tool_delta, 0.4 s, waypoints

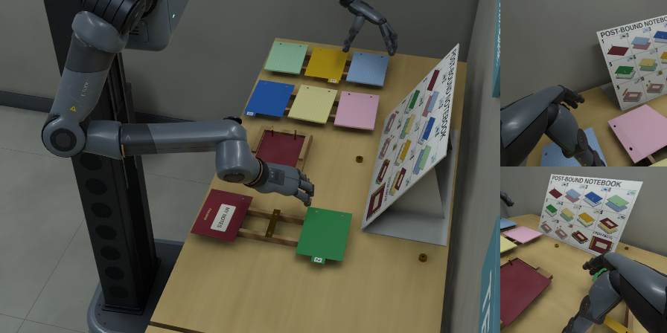R 51 1216 1269, 0 88 48, 100 5 -8, 96, tips 17 -17 120, 29 107 123, 6 108 124, -18 107 121. L 304 1166 1754, -2 90 -43, -97 9 24, 96, tips 17 17 120, 29 -107 123, 6 -108 124, -18 -108 121. Base. Camera 1288, -1 67 74, 100 2 0

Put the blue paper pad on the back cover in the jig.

R496500506500500500500t500504503i500498501m500497500r500499500 L444507530504519505500t500490504i500506502m500503501r500501500 B500500500
